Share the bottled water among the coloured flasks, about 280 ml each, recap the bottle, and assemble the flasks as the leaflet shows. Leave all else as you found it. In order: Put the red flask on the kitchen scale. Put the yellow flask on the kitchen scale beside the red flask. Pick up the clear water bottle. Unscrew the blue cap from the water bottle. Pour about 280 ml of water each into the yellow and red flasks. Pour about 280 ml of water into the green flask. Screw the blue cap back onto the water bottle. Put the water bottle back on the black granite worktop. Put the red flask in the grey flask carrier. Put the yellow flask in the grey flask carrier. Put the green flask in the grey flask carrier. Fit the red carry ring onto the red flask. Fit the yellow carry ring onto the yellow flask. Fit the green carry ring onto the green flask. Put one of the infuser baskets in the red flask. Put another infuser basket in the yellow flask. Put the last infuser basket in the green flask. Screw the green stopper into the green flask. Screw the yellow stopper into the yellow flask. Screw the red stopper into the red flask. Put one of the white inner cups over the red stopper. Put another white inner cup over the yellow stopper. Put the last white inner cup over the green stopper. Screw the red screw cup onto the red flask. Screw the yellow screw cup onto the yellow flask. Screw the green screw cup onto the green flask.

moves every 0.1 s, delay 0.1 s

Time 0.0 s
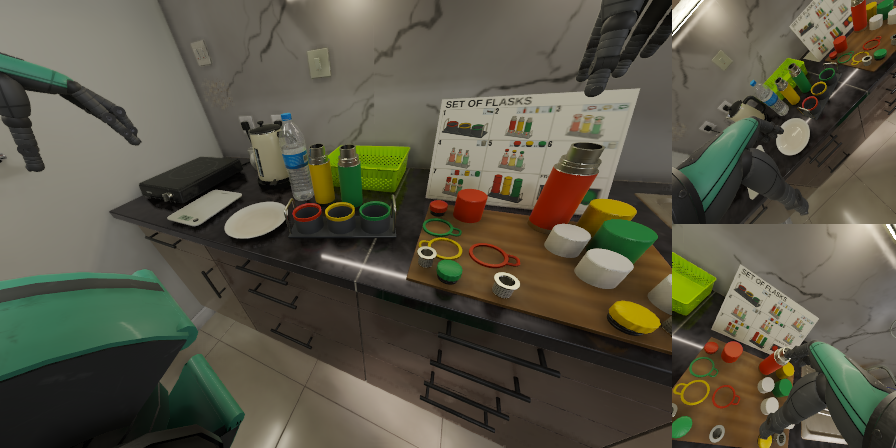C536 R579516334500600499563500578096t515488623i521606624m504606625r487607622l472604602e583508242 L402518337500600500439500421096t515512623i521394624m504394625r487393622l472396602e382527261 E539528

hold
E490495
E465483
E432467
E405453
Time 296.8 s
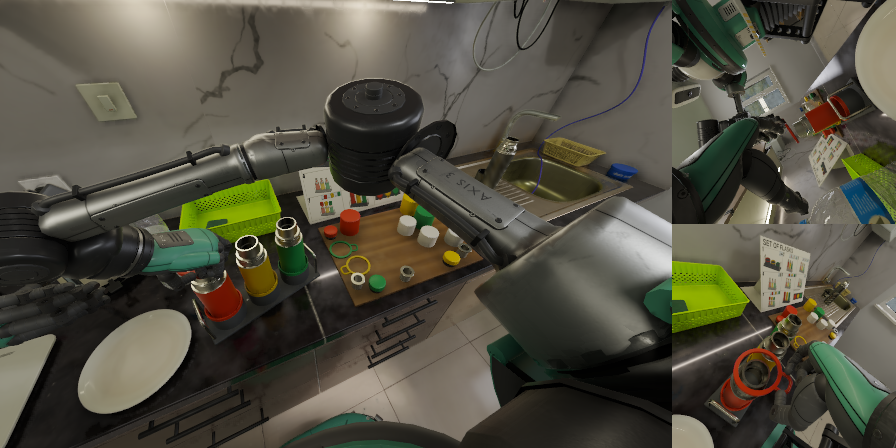C542 R444586311492599507567500574015t517526607i517566608m506545563r490543556l478541551e510525312 L396583301537521590407500538096t515512623i522395624m504394625r487393621l472395602e379548192 E477540

R501504500
R502508500499500501500
R502512500
R501514500e502513503
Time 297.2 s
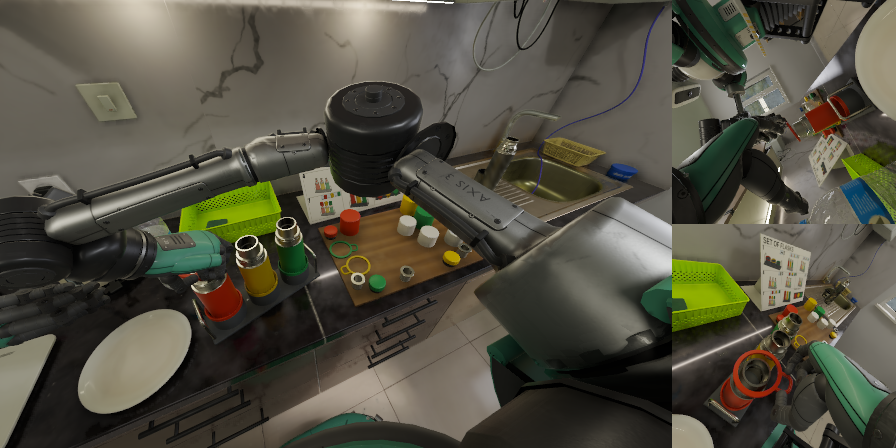C542 R444588311491599506567501574015t516526607i517566608m506545563r490543556l478541551e511527313 L396583301537521590407500538096t515512623i522395624m504394625r487393621l472395602e379548192 E477540

R501514500e502516503
R500512500e501515502
R500508500e501509501
R500506499
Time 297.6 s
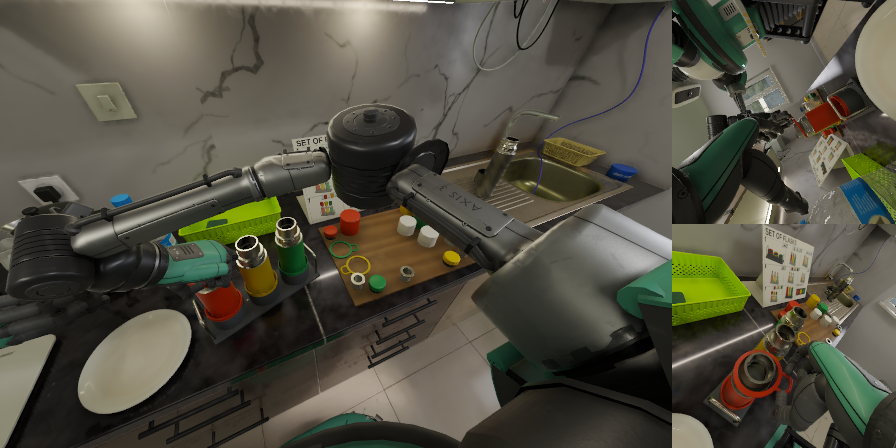C542 R444594311491599506567502574015t516526607i517566608m506545563r490543556l478541551e511533314 L396583301537521590407500538096t515512623i522395624m504394625r487393621l472395602e379548192 E477540

R500503500
R499503501
R499503501
R500504500500500501500e500509501
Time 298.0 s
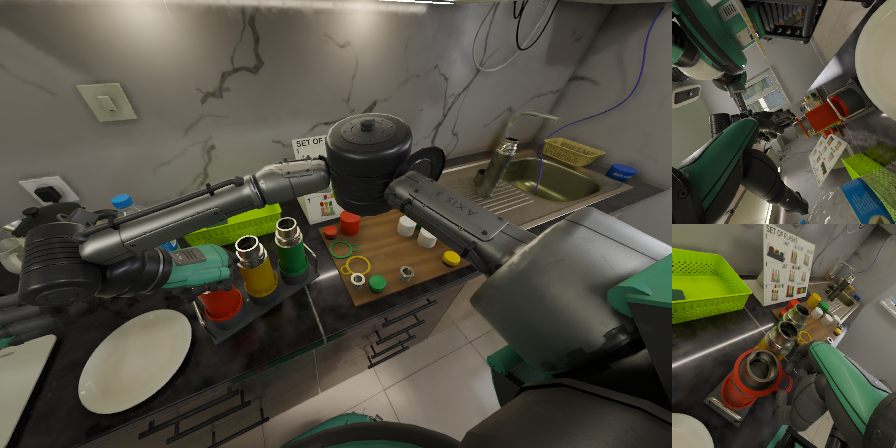C542 R444596311491599506567501574015t516526607i517566608m506545563r490543556l478541551e510534313 L396583301537521590407500538096t515512623i522395624m504394625r487393621l472395602e379548192 E477540

R500507500t501505497e503513502
R501509500501500501500e501513501
R501508500502500502500
R501509499502500502500
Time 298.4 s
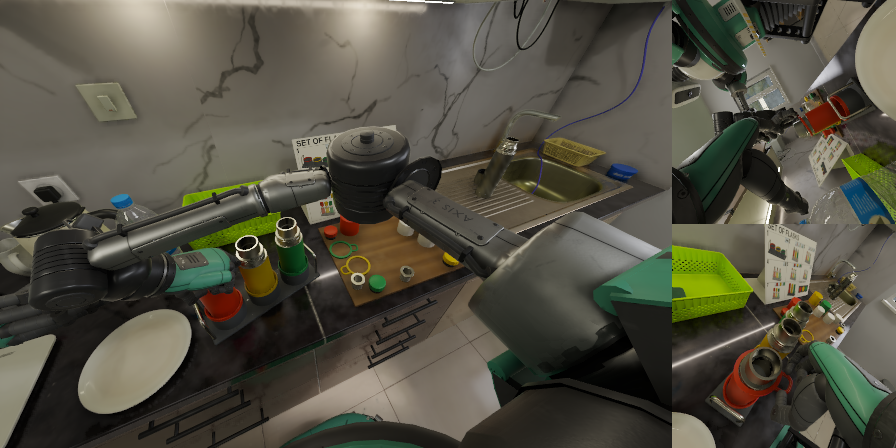C542 R444599311489599507567502574015t517526607i517566608m506545563r490543556l478541551e511539314 L396583301537521591407500538096t515512623i522395624m504394625r487393621l472395602e379548192 E477540

R500505500
R500502500
hold
hold
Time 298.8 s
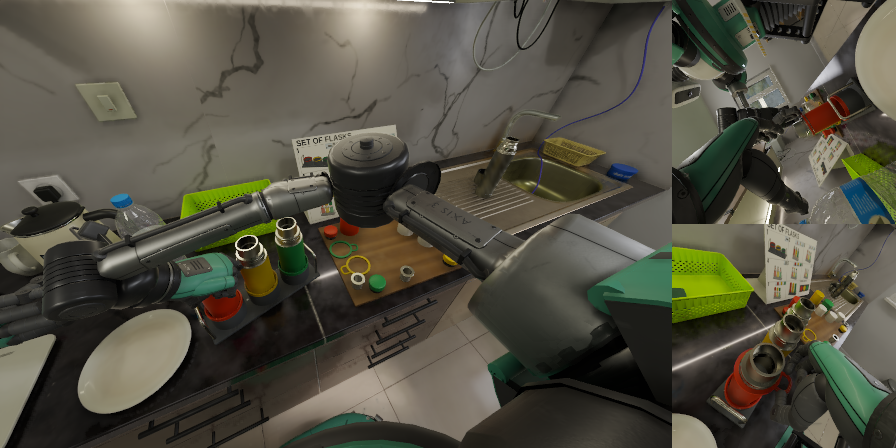C542 R444601311488599508567502574015t517526607i517566608m506545563r490543556l478541551e511539314 L396582301537521591407500538096t515512623i522395624m504394625r487393621l472395602e379548192 E477540

hold
hold
hold
hold
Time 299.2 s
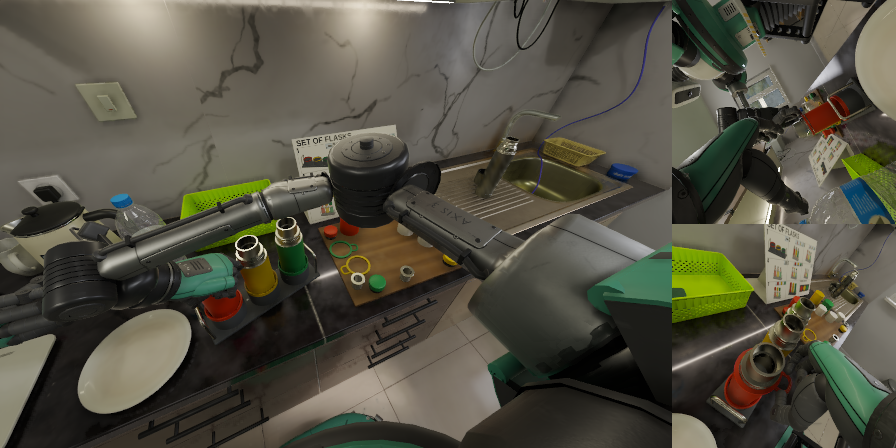C542 R444601311488599508567502574015t517526607i517566608m506545563r490543556l478541551e511539314 L396582301537521590407500538096t515512623i522395624m504394625r487393621l472395602e379548192 E477540

hold
hold
hold
hold
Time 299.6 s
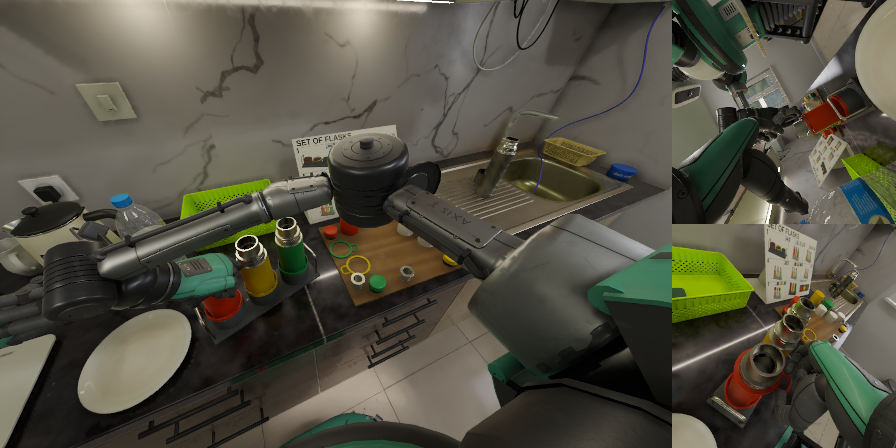C542 R444601311488599508567502574015t517526607i517566608m506545563r490543556l478541551e511539314 L396582301537521590407500538096t515512623i522395624m504394625r487393621l472395602e379548192 E477540

hold
hold
hold
hold
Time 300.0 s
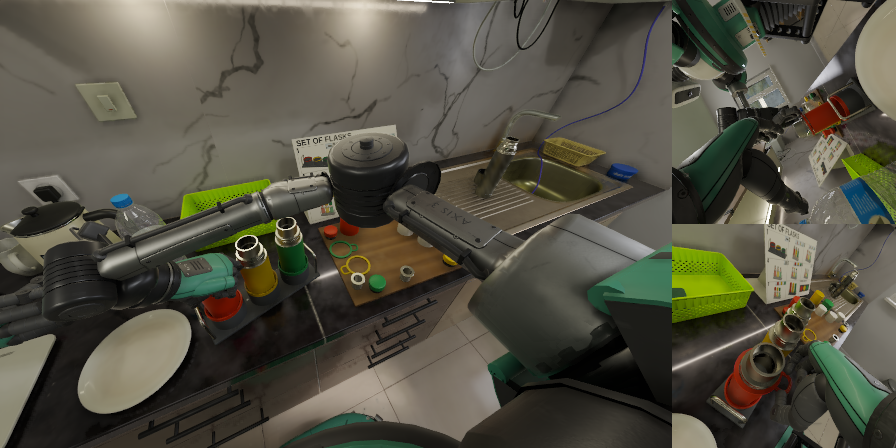C542 R444601311488599508567502574015t517526607i517566608m506545563r490543556l478541551e511539314 L396582301537521590407500538096t515512623i522395624m504394625r487393621l472395602e379548192 E477540

hold
hold
hold
hold
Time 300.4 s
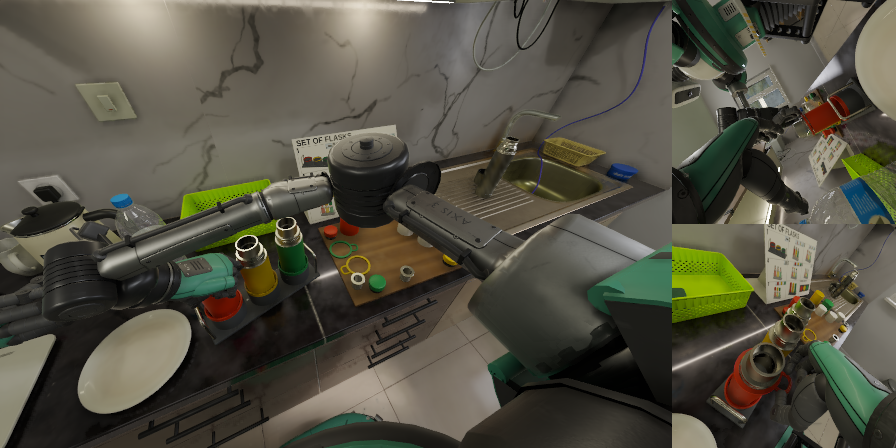C542 R444601311488599508567502574015t517526607i517566608m506545563r490543556l478541551e511539314 L396582301537521590407500538096t515512623i522395624m504394625r487393621l472395602e379548192 E477540

hold
hold
hold
hold
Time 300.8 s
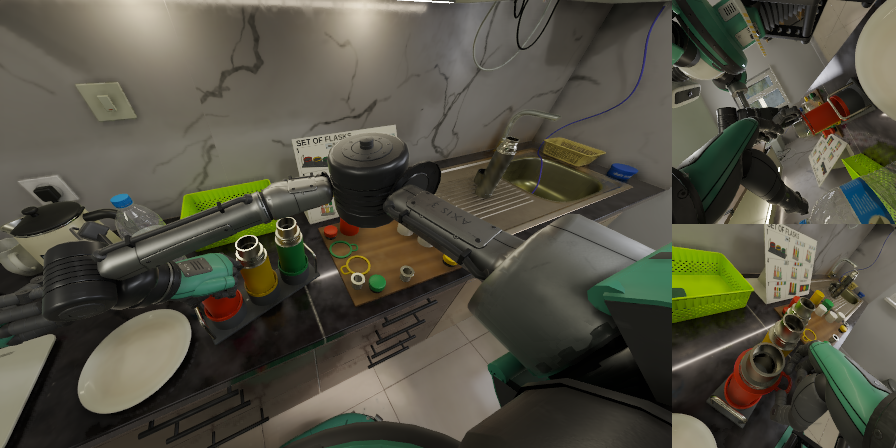C542 R444601311488599508567502574015t517526607i517566608m506545563r490543556l478541551e511539314 L396582301537521590407500538096t515512623i522395624m504394625r487393621l472395602e379548192 E477540

hold
hold
hold
hold
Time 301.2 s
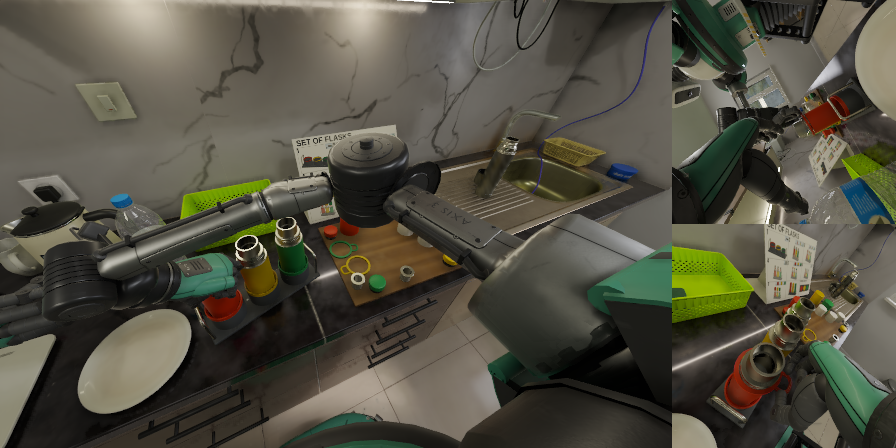C542 R444601311488599508567502574015t517526607i517566608m506545563r490543556l478541551e511539314 L396582301537521590407500538096t515512623i522395624m504394625r487393621l472395602e379548192 E477540

hold
hold
hold
hold
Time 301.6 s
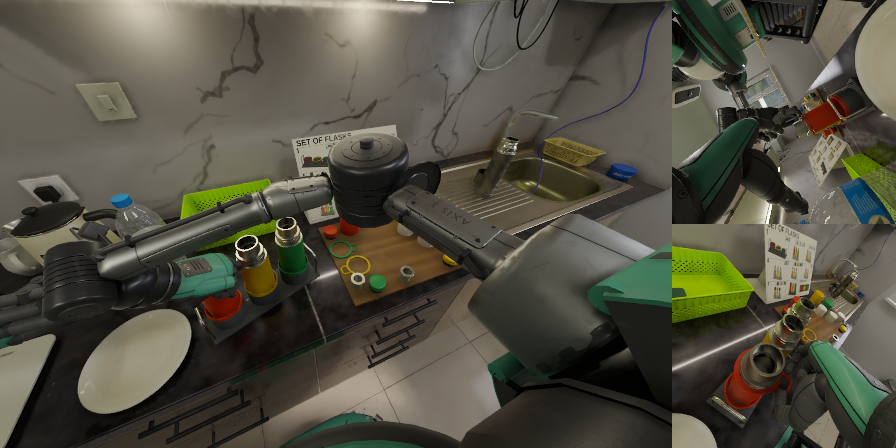C542 R444601311488599508567502574015t517526607i517566608m506545563r490543556l478541551e511539314 L396582301537521590407500538096t515512623i522395624m504394625r487393621l472395602e379548192 E477540

hold
hold
hold
hold
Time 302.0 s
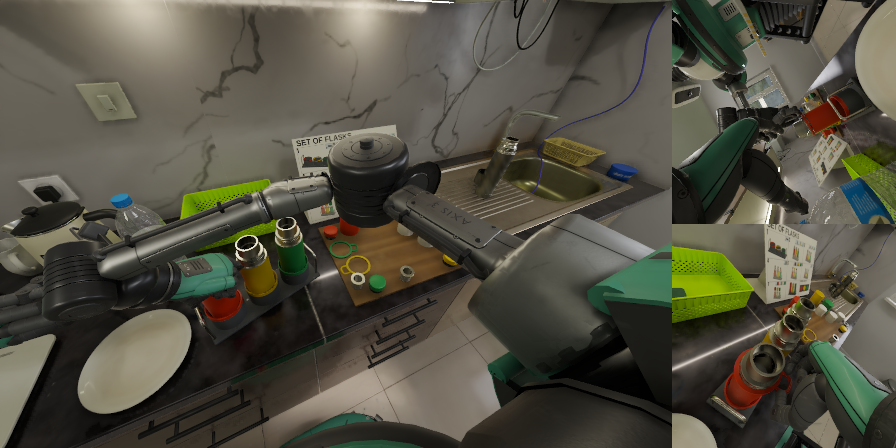C542 R444601311488599508567502574015t517526607i517566608m506545563r490543556l478541551e511539314 L396582301537521590407500538096t515512623i522395624m504394625r487393621l472395602e379548192 E477540

hold
hold
hold
hold
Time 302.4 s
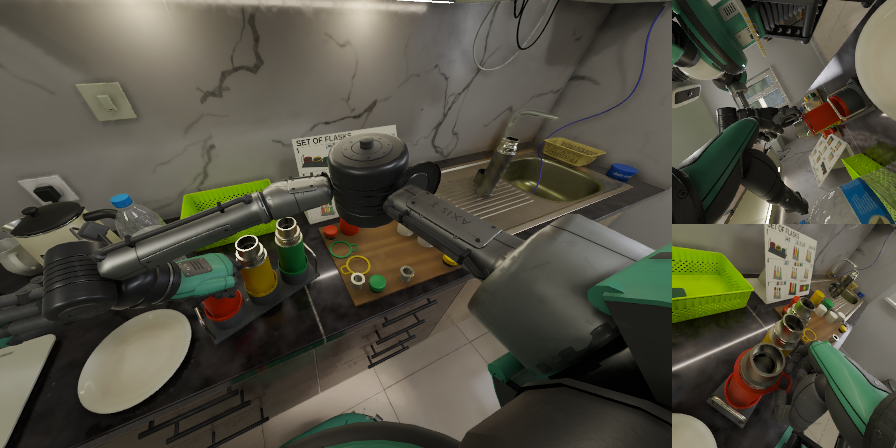C542 R444601311488599508567502574015t517526607i517566608m506545563r490543556l478541551e511539314 L396582301537521590407500538096t515512623i522395624m504394625r487393621l472395602e379548192 E477540

hold
hold
hold
hold
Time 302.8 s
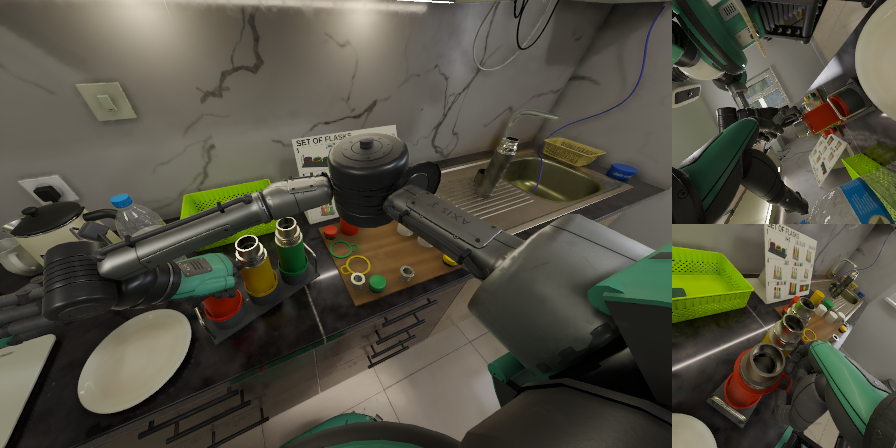C542 R444601311488599508567502574015t517526607i517566608m506545563r490543556l478541551e511539314 L396582301537521590407500538096t515512623i522395624m504394625r487393621l472395602e379548192 E477540

hold
hold
hold
hold
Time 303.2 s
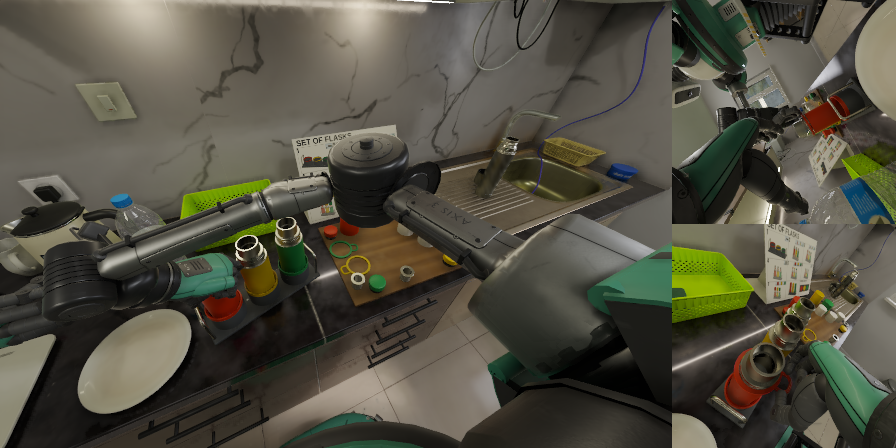C542 R444601311488599508567502574015t517526607i517566608m506545563r490543556l478541551e511539314 L396582301537521590407500538096t515512623i522395624m504394625r487393621l472395602e379548192 E477540

hold
hold
hold
R500499500t500503499i501496499
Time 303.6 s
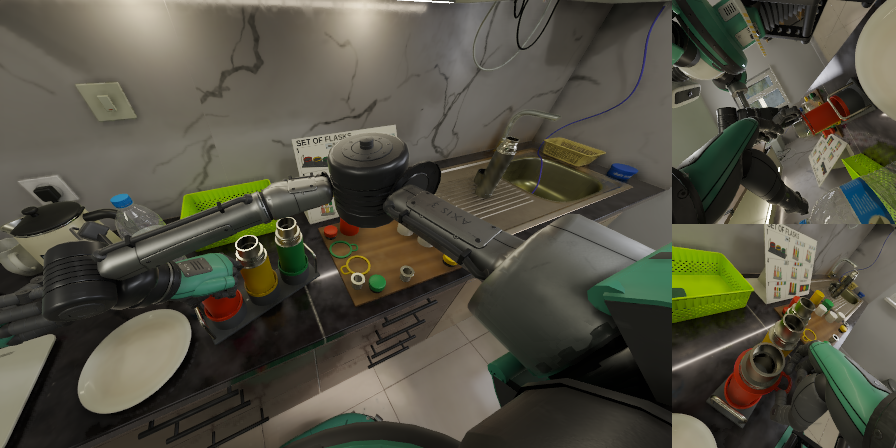C542 R444601311488599508567502574015t517526607i517566608m506545563r490543556l478541551e511539314 L396582301537521590407500538096t515512623i522395624m504394625r487393621l472395602e379548192 E477540

R500498500t500501500i500499500
Rt500499500i500501500
R500500499t500498500i500502500
R499502496t500497500i500503500
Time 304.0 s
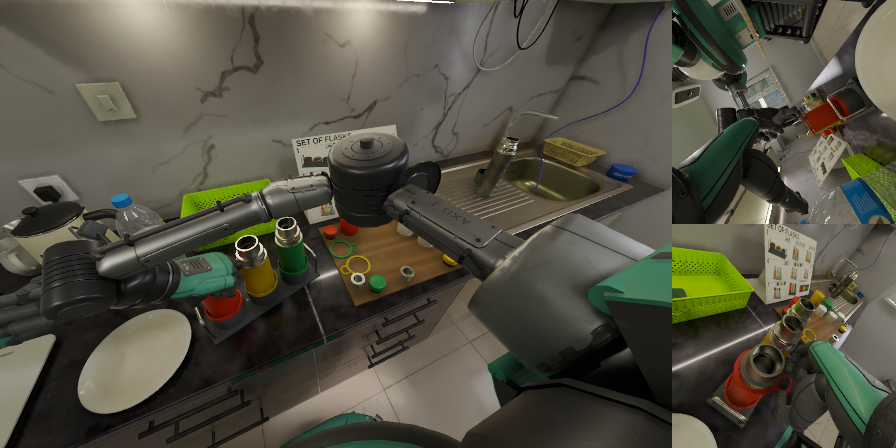C542 R444600311488599508567502574015t517525607i517567609m506545563r490543556l478541551e511539314 L396582301537521590407500538096t515512623i522395624m504394625r487393621l472395602e379548192 E477540

R498503492t499495500i499506500m500499503r500499502l500499501e496509497
R496502490t499490501i499510499m500499506r500498504l500499504
R496500490t497487509i498514507r500499503l500499503
R501494495t498486514i498516515m500500506r500499506l501498504
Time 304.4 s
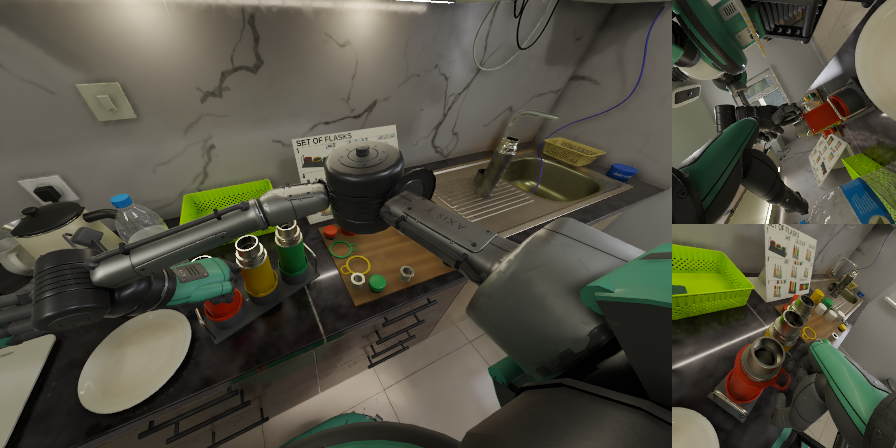C542 R443601307488599508567502574026t516518608i516575608m506543567r490541559l478540554e509542312 L396583301537521590407500538096t515512623i522395624m504394625r487393621l472395602e379548192 E477540

R510489500500499500500t501483515i499516516m500500506l501499504
R526492506499498499500t503485509i500512509r500499505l501499504e521488514
R540499509499496498500t501491504i500508503m500500503e531476518
R547506510499496498500i500504500r500500502l500500502e535470517
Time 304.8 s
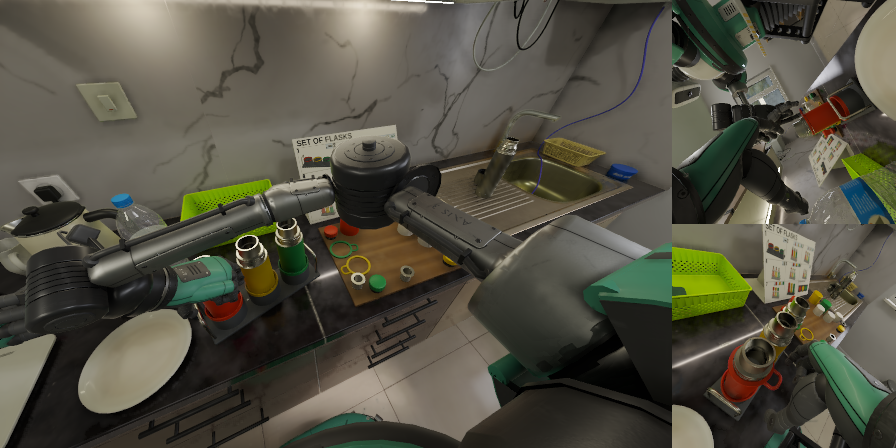C542 R450598308489599508565502576056t517498624i515595625m506543573r490540564l478539558e517536318 L396583301537521590407500538096t515512623i522395624m504394625r487393621l472395602e379548192 E477540

R547509510499496498500t499498500r500500501e538476515
R546511510499496498500t499498500e538489513
R543511511499496498500e535486509
R544514515498496497500l501500500e537486507
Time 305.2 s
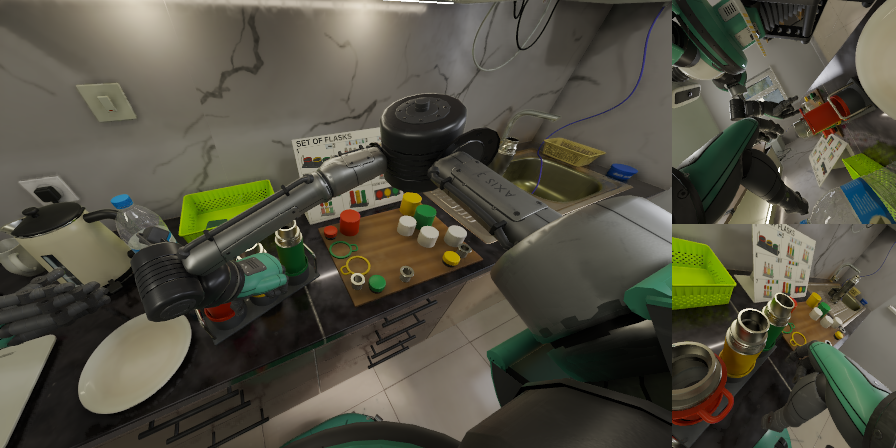C542 R470602312490599506560501580060t516495624i515598625m506543574r490540566l478539560e533528323 L396582301537521590407500538096t515512623i522395624m504394625r487393621l472395602e378548192 E477540

R545512520499496497500e542489506
R545514523499496497500e544497505
R542514526499495497500e547505502
R539513531499495498500
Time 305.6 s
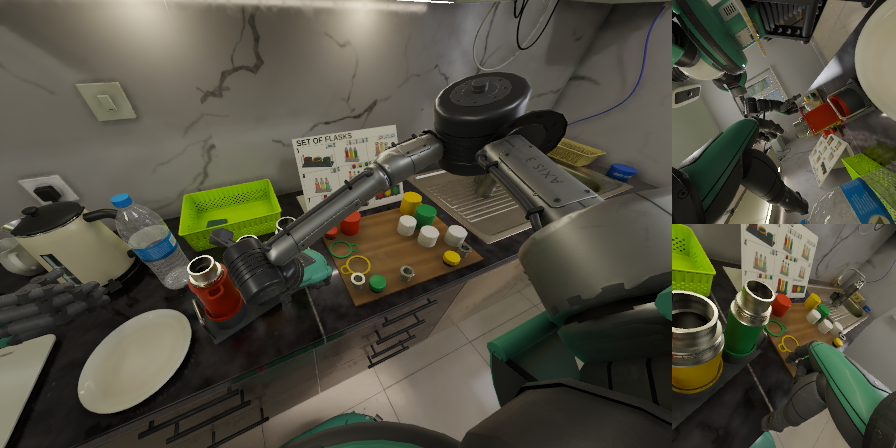C542 R489608321494600504555501583061t515495624i515598625m506543574r490540566l479539560e552526325 L396583301537521590407500538096t515512623i522395624m504394625r487393621l472395602e379548192 E477540

R537514534499496498500
R532512534500496498500
R528511534500496498500
R527512536499496498500e530508492
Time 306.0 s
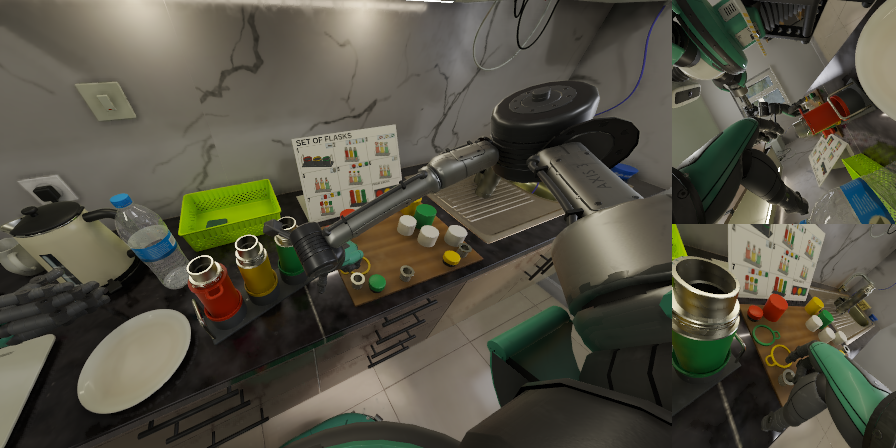C542 R504614335496600502549500587061t515495624i515598625m506543574r490540566l479539560e570528323 L396582301537521590407500538096t515512623i522395624m504394625r487393621l472395602e378548192 E477540

R527514538499496498500e531513491
R527518537500496498500e528519491
R525520534500497498500e519517493
R518522523500498499500e508511497
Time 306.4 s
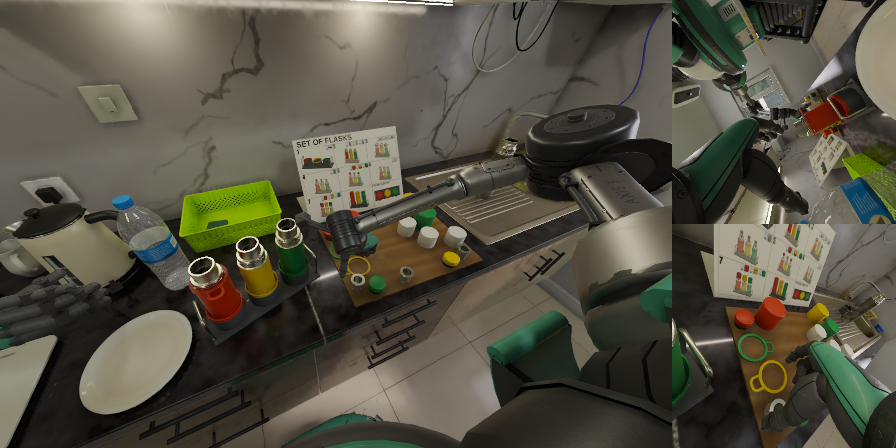C542 R515622351499600500544500590061t515495624i515598625m506543574r490540566l479539560e581535319 L396583301537521590407500538096t515512623i522395624m504394625r487393621l472395602e378549192 E477540

R508516513e500505500
R502509504e500505500
R500503500e500503500
hold
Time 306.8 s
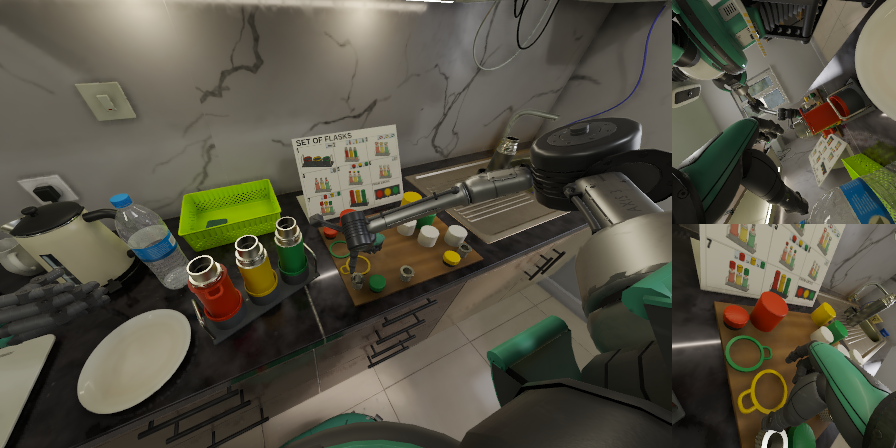C542 R519627356500600500543500590061t515495624i515598625m506543574r490540566l479539560e582537319 L396583301537521591407500538096t515512623i522395624m504394625r487393621l472395602e379548192 E477540

hold
hold
hold
hold
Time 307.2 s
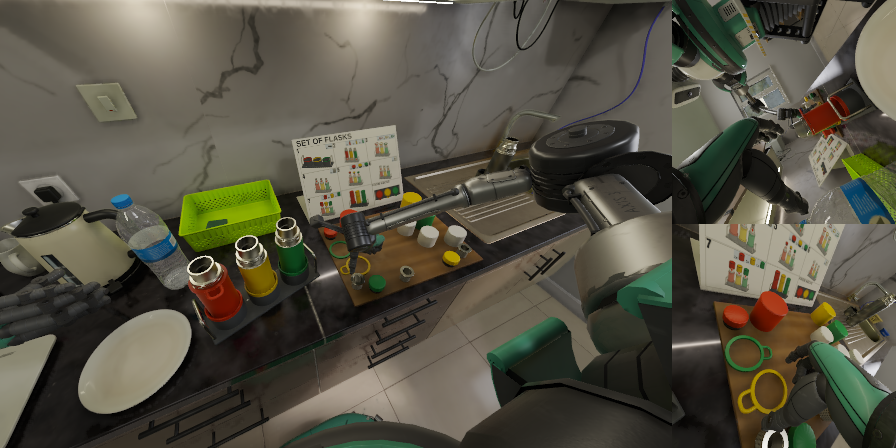C542 R519627356500600500543500590061t515495624i515598625m506543574r490540566l479539560e581537319 L396583301537521590407500538096t515512623i522395624m504394625r487393621l472395602e378548192 E477540

hold
hold
hold
hold
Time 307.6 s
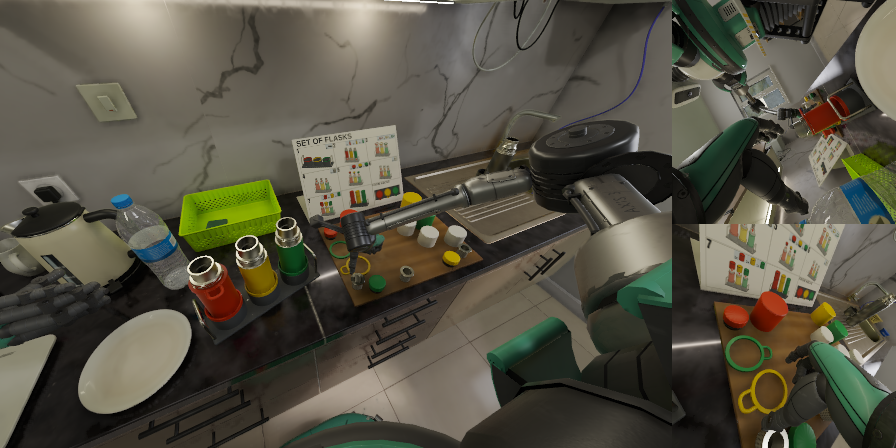C542 R519627356500600500543500590061t515495624i515598625m506543574r490540566l479539560e581537319 L396583301537521590407500538096t515512623i522395624m504394625r487393621l472395602e379548192 E477540

hold
hold
hold
hold
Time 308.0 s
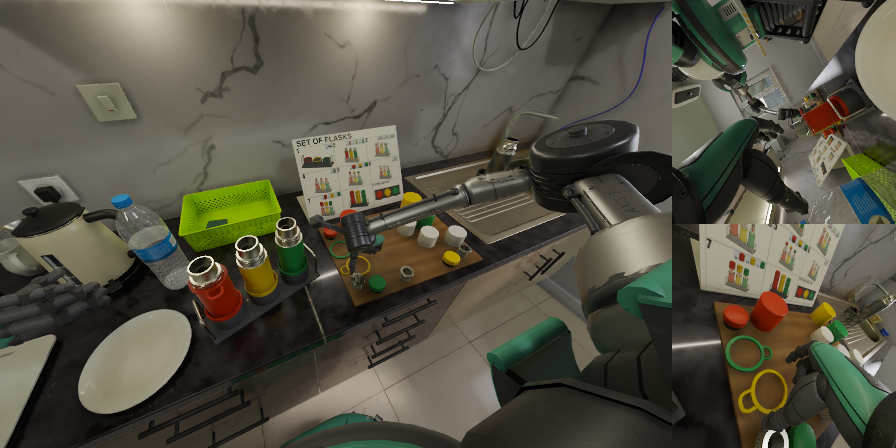C542 R519627356500600500543500590061t515495624i515598625m506543574r490540566l479539560e581537319 L396583301537521590407500538096t515512623i522395624m504394625r487393621l472395602e379548192 E477540

hold
hold
hold
hold
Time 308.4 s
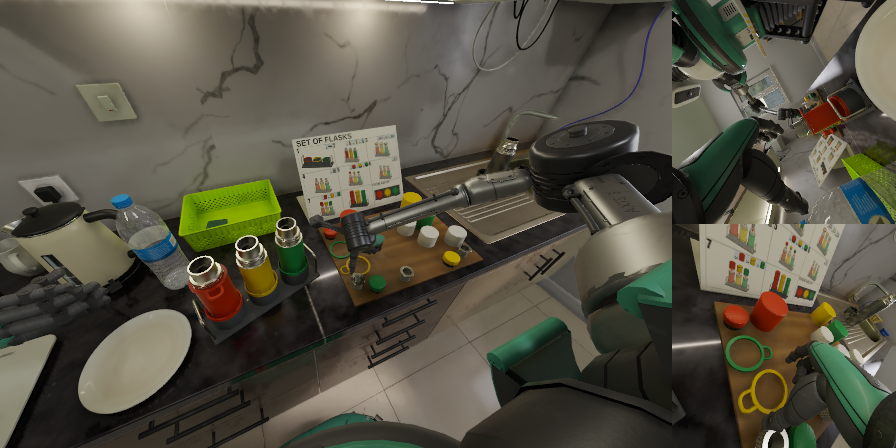C542 R519627356500600500543500590061t515495624i515598625m506543574r490540566l479539560e581537319 L396583301537521590407500538096t515512623i522395624m504394625r487393621l472395602e379548192 E477540

hold
R500506499500498499500t500504500i501496500
R500512499500497499500t500504501i501494501e500510500
R500515500t500501500i500497500e502515499
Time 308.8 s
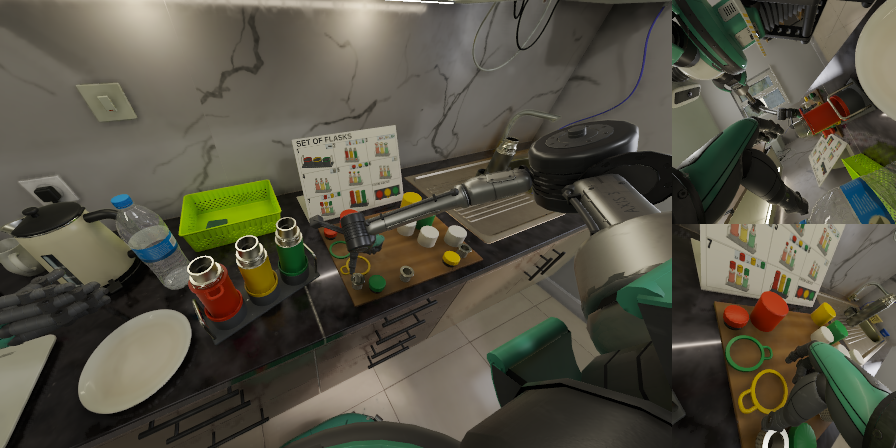C542 R519629355500600500541500591057t515497625i515596625m506543574r490540566l479539560e581538319 L396583301537521590407500538096t515512623i522395624m504394625r487393621l472395602e379548192 E477540

R501514500t500501500i500498500
R500509500t500506501i500494501m500500499r500500499l500500499
Rt499500500i500501500m500500501r500500501l500501500
Rt500500499l500500501
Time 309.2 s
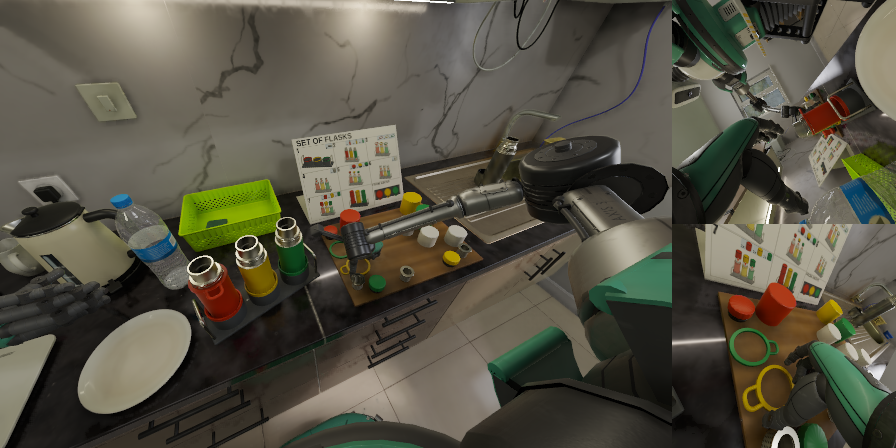C542 R519634355500600500540500592051t515501625i515590626m506543574r490540565l479539559e581542319 L396583301537521590407500538096t515512623i522395624m504394625r487393621l472395602e378548192 E477540

Rt500498499m500500501r500500501l500500501
hold
hold
R500501500t500502500i500498500
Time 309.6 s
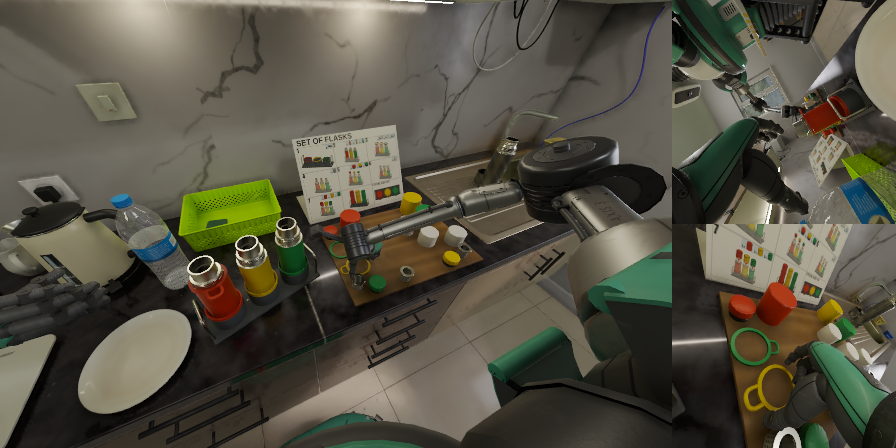C542 R519634355500600500540500592054t515499624i515594625m506543575r490540567l478539560e581542319 L396583301537521590407500538096t515512623i522395624m504394625r487393621l472395602e379548192 E477540

Rt500505499i500495497
Ri500495497
Rt500505497i500496498
Rt500505500i500495499m500500499r500500499l500500499
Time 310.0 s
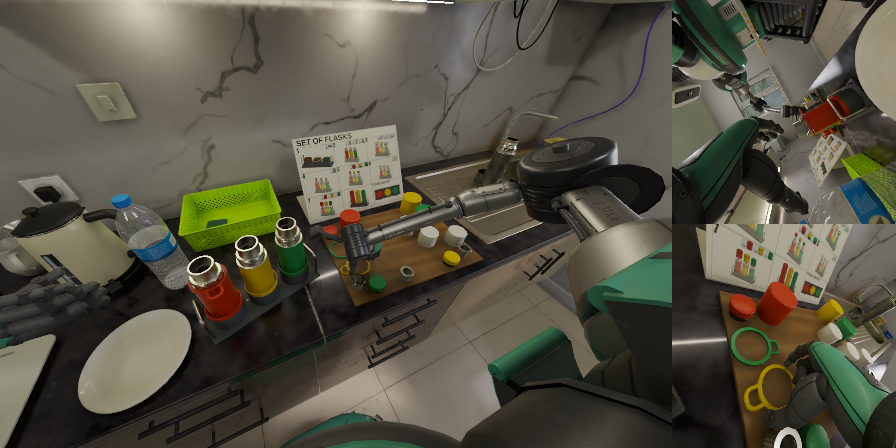C542 R519634355500600500540500592047t516504624i515589623m506543575r490540567l478539560e581542319 L396583301537521590407500538096t515512623i522395624m504394625r487393621l472395602e379548192 E477540

R501500500500501500500t500499500i500499499
R503500500500505500500t500500499i500501500
R505500500500511500500t500502501i500498500
R507500501500515500500t500508500i500493500m500500497r500500497l501500498
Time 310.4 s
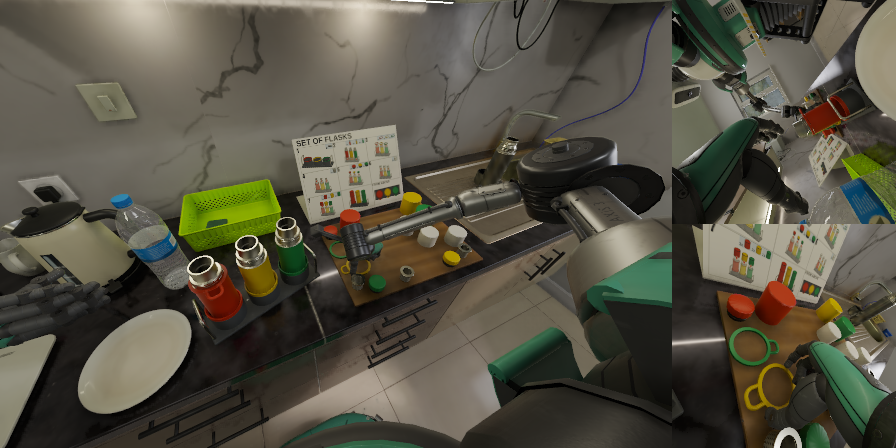C542 R519634356500600500545500589045t516506623i515587622m506543574r490540566l478539559e580542320 L396583301537521590407500538096t515512623i522395624m504394625r487393621l472395602e379548192 E477540

R508500501500517500500t497500498i500501499m500500501r500500501l501500500
R508500501500518500500t499498497m500500501r500500501
R508500501500518500500t500496497
R508500501500518500500t498498499l500500501e492501503
